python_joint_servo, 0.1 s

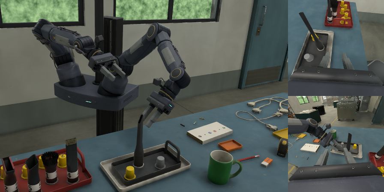R joints -33 64 43 61 -42 22 -5, 454 401 281, 22 88 -42, 97 -25 -1, 50. L joints 61 31 17 69 25 63 -97, 493 553 130, 58 -38 -72, -56 -83 -1, 40. Torso joints 445. Camera 1431 948 647, -85 -37 -37, -42 91 5
right.servo_j([-0.570, 1.120, 0.743, 1.073, -0.734, 0.381, -0.080])
right.gripper.move(0.050)
left.servo_j([1.067, 0.550, 0.291, 1.197, 0.431, 1.101, -1.691])
left.gripper.move(0.040)
torso.move(0.445)

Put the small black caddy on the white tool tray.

finish()
